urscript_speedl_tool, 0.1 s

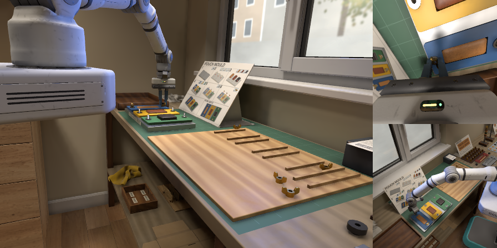R -107 216 1270, 0 100 0, -97 1 -24, 15. Base. Camera 270, 1 24 97, 100 -5 0

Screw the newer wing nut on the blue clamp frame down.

speedl(in_tool([0.000, 0.000, 0.000, 0.00, 0.00, 0.00]), a=5)
rq_move(182)
set_base([0.000, 0.000, 0.00])
